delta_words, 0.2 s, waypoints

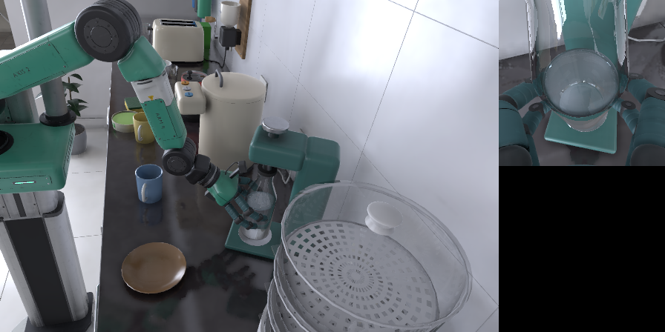R 100 641 698, 82 58 -1, -2 1 -100, 69, tips 18 -43 146, 18 42 146, -18 42 146, -18 -43 146. Camera 1622, 7 58 81, 99 -12 0

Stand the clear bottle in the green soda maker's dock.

R down 2 near 1 cw 1 close 15t500516498i500474495m500473495r500527495
